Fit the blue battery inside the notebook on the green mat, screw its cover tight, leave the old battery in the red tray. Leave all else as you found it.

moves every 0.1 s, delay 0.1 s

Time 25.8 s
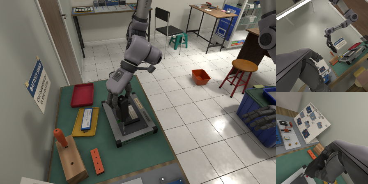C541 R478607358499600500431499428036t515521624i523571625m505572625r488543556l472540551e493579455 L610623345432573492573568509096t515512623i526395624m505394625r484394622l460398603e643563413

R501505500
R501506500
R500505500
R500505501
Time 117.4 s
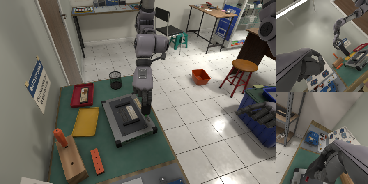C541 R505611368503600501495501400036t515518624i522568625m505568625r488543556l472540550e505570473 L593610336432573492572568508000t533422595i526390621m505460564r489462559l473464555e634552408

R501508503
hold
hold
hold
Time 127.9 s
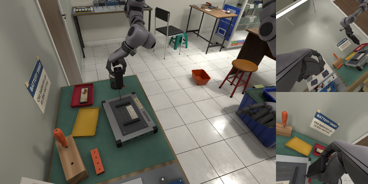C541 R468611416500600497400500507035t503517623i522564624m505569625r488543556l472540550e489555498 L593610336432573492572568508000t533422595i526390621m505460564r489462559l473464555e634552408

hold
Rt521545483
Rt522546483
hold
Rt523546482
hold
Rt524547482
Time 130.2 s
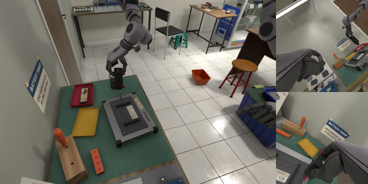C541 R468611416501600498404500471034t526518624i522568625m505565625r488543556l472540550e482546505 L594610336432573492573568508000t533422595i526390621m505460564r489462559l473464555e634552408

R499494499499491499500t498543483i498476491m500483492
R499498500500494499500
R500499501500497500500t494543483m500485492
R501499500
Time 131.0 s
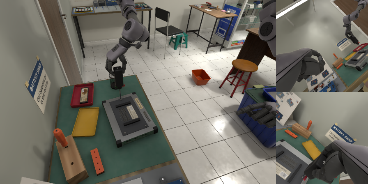C541 R468609416501600498409500458035t522518624i522569625m505567625r488543556l472540550e476541507 L594610336432573492573568508000t533422595i526390621m505460564r489462559l473464555e634552407

R501485488500502500500
R504489470500505500500t501543483i498477492m500480491
R509494454500508499500
R510498448500509500500
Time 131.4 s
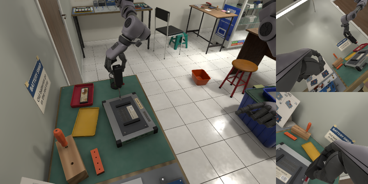C541 R469604408502600497407500462035t518518624i522569625m505568625r488543556l472540550e480552497 L593610337432573492573568508000t533422595i526390621m505460564r489462559l473464555e634552408

R510499446500509500500
R510499444500510500500
R509499445500510500500
R509499445500509500500t502543483
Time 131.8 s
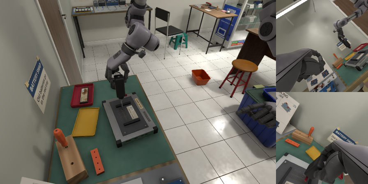C541 R473604388502600498403501474035t517518624i522569625m505568625r488543556l472540550e492566477 L594610336432573492573568508000t533422595i526390621m505460564r489462559l473464555e634552408

R509499447500508500500
R509499449500509500500
R507501459500507501500
R505506474500504501500
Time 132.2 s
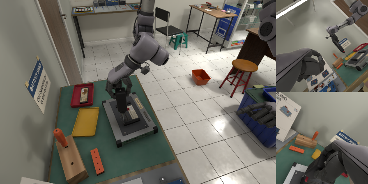C541 R477605363502600498401501489036t516518624i522568625m505568625r488543556l472540550e505573445 L594610336432573492573568508000t533422595i526390621m505460564r489462559l473464555e634552408

R502507488499502500500
hold
R499499499
R500499500500500500500
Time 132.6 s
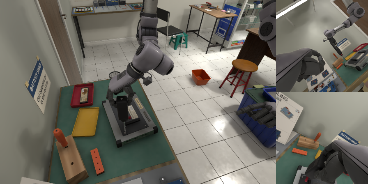C541 R478607358501600497400501491036t515518624i522568625m505569626r488543556l472540550e507573442 L594610336432573492573568508000t533422595i526390621m505460564r489462559l473464555e634552408

hold
R500500500
R500502500500500501500
R500503500
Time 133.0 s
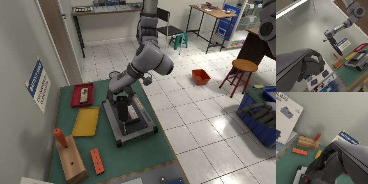C541 R478608358500600498400500491036t515518624i522568625m505569626r488543556l472540550e507573442 L594610336432573492573568508000t533422595i526390621m505460564r489462559l473464555e634552407

R500504500
R500505500
R501506500
R502505500
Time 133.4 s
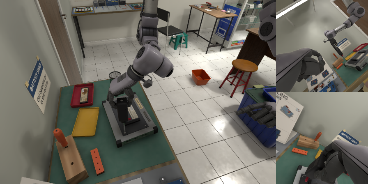C541 R478610358500600497400500492036t515518624i522568625m505569625r488543556l472540550e507573442 L594610336432573492573568508000t533422595i526390621m505460564r489462559l473464555e634552407

R503506501
R503508503
hold
hold
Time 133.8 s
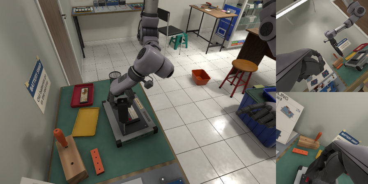C541 R479610357499600497400499491036t515518624i522568625m505568625r488543556l472540550e508573443 L593610336432573492572568508000t533422595i526390621m505460564r489462559l473464555e634552407

hold
hold
R502508503
hold
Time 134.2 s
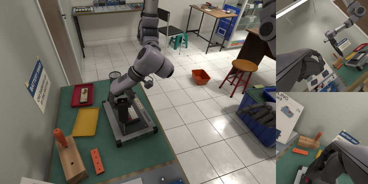C541 R479610357500600497400499491036t515518624i522568625m505568625r488543556l472540550e508573443 L593610336432573492572568508000t533422595i526390621m505460564r489462559l473464555e634552407

hold
hold
hold
hold
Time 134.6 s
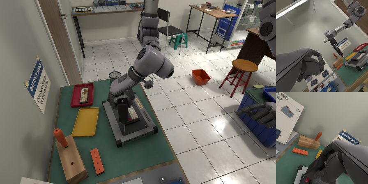C541 R479611357500600497400499491036t515518624i522568625m505568625r488543556l472540550e508573443 L593610336432573492572568508000t533422595i526390621m505460564r489462559l473464555e634552407

R501507503
R501508504
hold
hold
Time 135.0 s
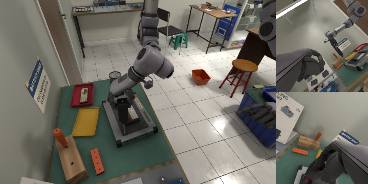C541 R479611358500600497400499491036t515518624i522568625m505568625r488543556l472540550e508573443 L593610336432573492572568508000t533422595i526390621m505460564r489462559l473464555e634552407

hold
hold
hold
R501508503
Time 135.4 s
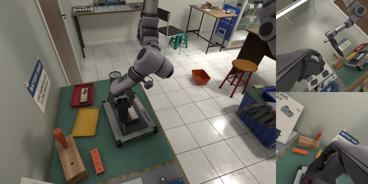C541 R479611358500600497400499491036t515518624i522568625m505568625r488543556l472540550e508573443 L593610336432573492572568508000t533422595i526390621m505460564r489462559l473464555e634552407

hold
hold
hold
hold
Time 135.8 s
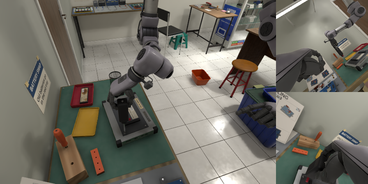C541 R479611358500600497400499491036t511518624i522567625m505569625r488543556l472540550e508573443 L593610336432573492572568508000t533422595i526390621m505460564r489462559l473464555e634552408

Rt510544484i498480493m500478490
Rt514544484m500477490
hold
Rt518545484i498483494
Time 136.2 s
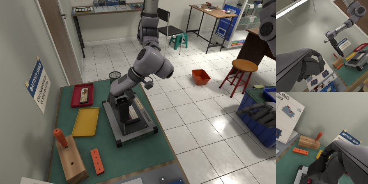C541 R479611357500600497401499490035t506517623i522565624m505569625r488543556l472540550e508573443 L594610336432573492573568508000t533422595i526390621m505460564r489462559l473464555e634552408

hold
Rt520546483
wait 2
Rt521546483
hold
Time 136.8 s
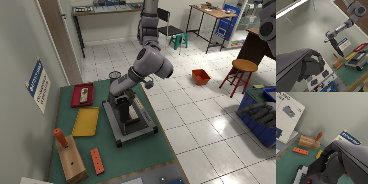C541 R479611358500600497401499489035t507517623i522565624m505569625r488543556l472540550e508573444 L593610336432573492572568508000t533422595i526390621m505460564r489462559l473464555e634552407

hold
Rt521546482
R501506503501503500500
Rt522547482
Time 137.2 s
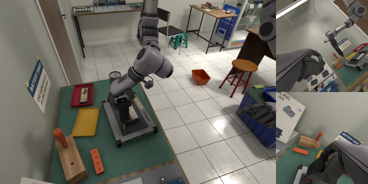C541 R479611358499600497401499489036t509517624i522565625m505569625r488543556l472540550e508573444 L593610336432573492572568508000t533422595i526390621m505460564r489462559l473464555e634552407

hold
hold
hold
hold
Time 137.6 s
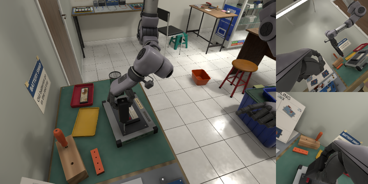C541 R479611358499600497401499488036t512516624i522566625m505569625r488543556l472540550e508573444 L593610336432573492572568508000t533422595i526390621m505460564r489462559l473464555e634552407

hold
hold
R501502501500497500500
R500499500500491500500
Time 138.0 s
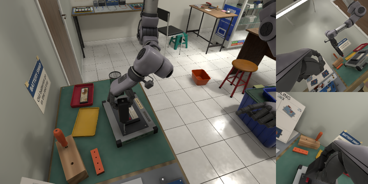C541 R479611358500600497401499485036t515516624i522566625m505568625r488543556l472540550e508573445 L593610336432573492572568508000t533422595i526390621m505460564r489462559l473464555e634552407

R500498499500487500500i498480493
R499497498500486500500
R500496498500485500500t510545482m500480491
R500495498499486500500
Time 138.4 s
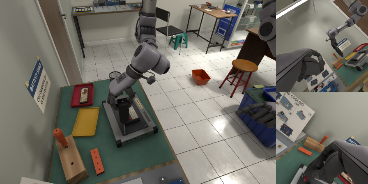C541 R479611358500600498407499462035t524517625i522568625m505566625r488543556l472540550e504573450 L594610337432573492573568508000t533422595i526390621m505460564r489462559l473464555e634552408

R500495498499488500500t504544483i498477492
R499494498499489500500
R500494498500490500500t499544483m500484492
R500498501500492499500t496544483
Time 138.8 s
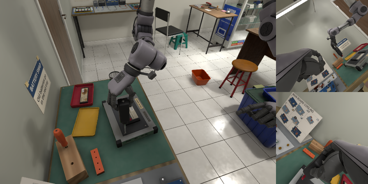C541 R479609358500600498416499446033t529518624i522568625m505564624r488543556l472540550e501572454 L594610336432573492572568508000t533422595i526390621m505460564r489462559l473464555e634552408

R500499501500495499500t494544483
hold
Rt495544483
hold
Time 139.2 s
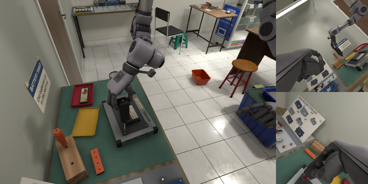C541 R479609358501600498418499442035t523518625i522569626m505566625r488543556l472540550e499572455 L594610336432573492573568508000t533422595i526390621m505460564r489462559l473464555e634552408

R500497500t497543484m500482492
R498490498
R494484494
R481483483500501500500
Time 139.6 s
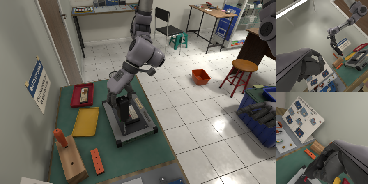C541 R478606357501600497418499443035t518518625i522568626m505568625r488543556l472540550e497572454 L594610336432573492573568508000t533422595i526390621m505460564r489462559l473464555e634552408

R468486472t501543483i498477492m500479490
R460487465500501500500
R458488463500502500500
R457488462
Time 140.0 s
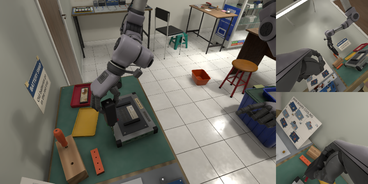C541 R462601344501600498417500444036t516518624i522568626m505568625r488543556l472540550e483567440 L594610336432573492573568508000t533422595i526390621m505460564r489462559l473464555e634552408

R457488462500502501500
R455490463
R456493465500501500500
R455497468
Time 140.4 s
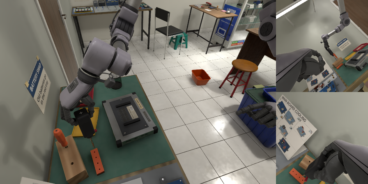C541 R443598328502600499416500446036t516518624i522568626m505568625r488543556l472540550e475559423 L594610336432573492573568508000t533422595i526390621m505460564r489462559l473464555e634552408

R458499472
R467501480
R477501486
R489501493
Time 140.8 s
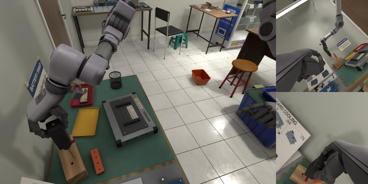C541 R430598319502600499416501446036t516518624i522568626m505568625r488543556l472540550e474553413 L594610336432573492573568508000t533422595i526390621m505460564r489462559l473464555e634552408

hold
R501499500
hold
R500500499
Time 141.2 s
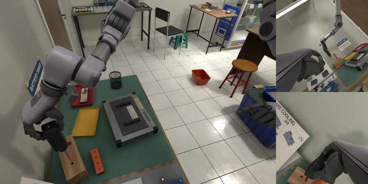C541 R428598318501600498416500446036t516518624i522568626m505568625r488543556l472540550e474552411 L594610336432573492573568508000t533422595i526390621m505460564r489462559l473464555e634552408

R501504498500500501500
R502507498
R502510498500499501500
R501511498
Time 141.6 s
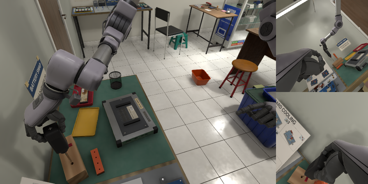C541 R429601318500600498416499446036t516518624i522568626m505568625r488543556l472540550e475552410 L594610336432573492573568508000t533422595i526390621m505460564r489462559l473464555e634552407

R501511499
R501510499
R500513500
R499517500
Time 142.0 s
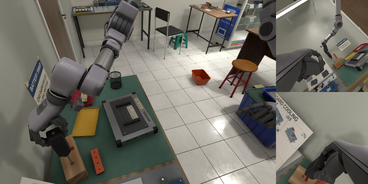C541 R429606317500600498416499445036t516518624i522568625m505568625r488543556l472540550e477552409 L594610336432573492573568508000t533422595i526390621m505460564r489462559l473464555e634552408

R500526502
R503536505
R506543509
R501521500
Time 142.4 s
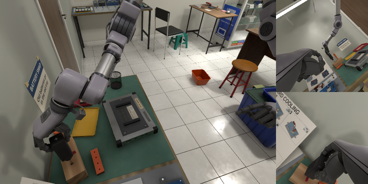C541 R429618318500600499416500445036t514518624i522568625m505569625r488543556l472540550e481552406 L594610337432573492573568508000t533422595i526390621m505460564r489462559l473464555e634552408

R498508497
hold
hold
hold
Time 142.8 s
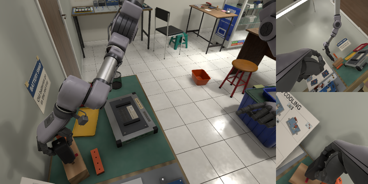C541 R429620317500600498416499445036t514518624i522568625m505569625r488543556l472540550e482552404 L594610336432573492573568508000t533422595i526390621m505460564r489462559l473464555e634552407

hold
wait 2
Rt504534491i499484495m500484494
R500500500t501512498i500494498m500494498
Rt500499500i500501500m500500501
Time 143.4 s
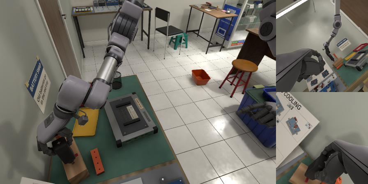C541 R429620317500600498416499445037t514517624i522568625m505569625r488543556l472540550e482552404 L594610336432573492572568508000t533422595i526390621m505460564r489462559l473464555e634552407

Rm500501500
R501499499i500501500
Rt500501500i500501500m500501499
Rt500498500i500503500m500503500
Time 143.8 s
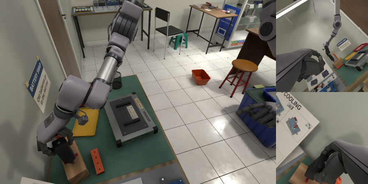C541 R429619317500600498416499445041t514515624i523570626m505571626r488543556l472540550e482552404 L594610336432573492573568508000t533422595i526390621m505460564r489462559l473464555e634552407

R499499500t501496500i501507500m500507500r500499503l500499502
Rt501495500i501509500m500509500r500499505l501498505
R500497500t501494500i501510500m500510500r500499505l501498506
R500491500t500493501i501510500m500510500r500499505l500498505
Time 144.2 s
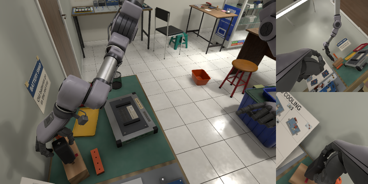C541 R429619317500600498416499445055t515510624i523580626m505580626r488542561l473538555e482552405 L594610336432573492573568508000t533422595i526390621m505460564r489462559l473464555e634552407

R500483500t500492501i501511500m500510500r500499504l500499504
R501472501500500501500t500495500r500499504
R504464503499500502500
R515469510496498506500
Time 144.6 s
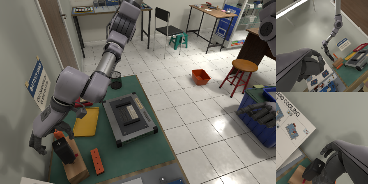C541 R430607318498600497416497446073t515503624i524590626m505590626r489541566l473537559e478553410 L594610336432573492572568508000t533422595i526390621m505460564r489462559l473464555e634552407

R527481518493495511500l500500501
R536492524492494513500
R536494524491494513500
R533494522490494512500
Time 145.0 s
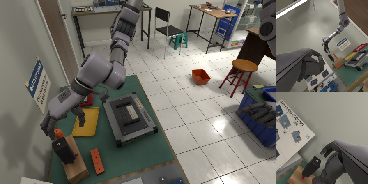C541 R442601326481597485423476441073t515503624i524590626m505590626r489540566l473537560e480563429 L594610336432573492573568508000t533422595i526390621m505460564r489462559l473464555e634552407

R530495520491495511500
R523498516493496509500
R516499510495497506500
R508500505
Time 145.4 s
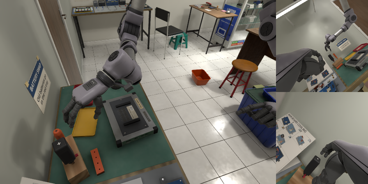C541 R452599332469591474431460440073t515503624i524590626m505590626r489540566l473537560e485568442 L594610336432573492573568508000t533422595i526390621m505460564r489462559l473464555e634552407

R502500501
hold
hold
hold
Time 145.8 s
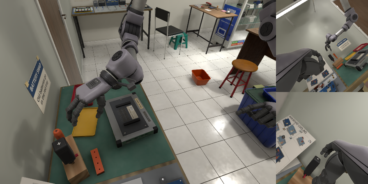C541 R452599333469591473431459440073t515503624i524590626m505590626r489540566l473537560e485568442 L594610336432573492573568508000t533422595i526390621m505460564r489462559l473464555e634552407

hold
hold
hold
hold
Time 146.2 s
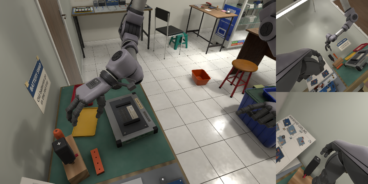C541 R452599332469591473431459440073t515503624i524590626m505590626r489540566l473537560e485568442 L594610336432573492573568508000t533422595i526390621m505460564r489462559l473464555e634552407

hold
hold
hold
hold
